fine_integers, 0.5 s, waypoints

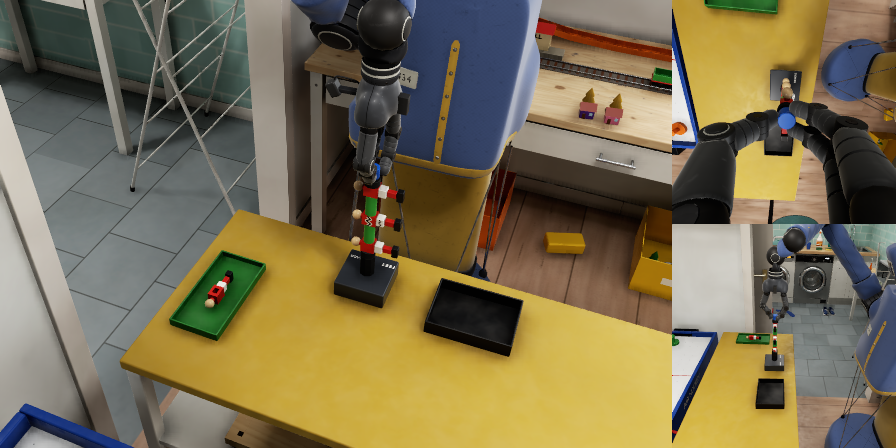R 652 33 292, 0 -1 -100, -100 1 0, 10, tips 0 -17 176, 15 16 178, -15 15 178. Camera 1595 313 1042, -70 -26 -67, -36 93 2
65163,3344,29244,22066,-22298,147,968,0,-1705,17605,1517,1573,17799,-1517,1452,17756

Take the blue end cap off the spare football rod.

65046,3323,30571,22076,-22299,147,0,0,790,16408,1517,-442,16897,-1517,-505,16966
